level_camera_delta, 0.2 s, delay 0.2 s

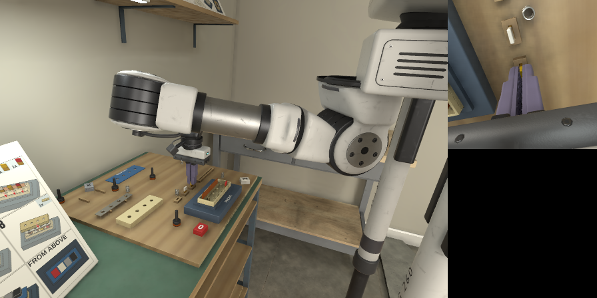R -88 407 766, 0 100 0, -92 0 39, 3. Base. Camera 450, 2 36 93, 100 -5 0

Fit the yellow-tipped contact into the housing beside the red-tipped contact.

R500485500500500500497 B500500500
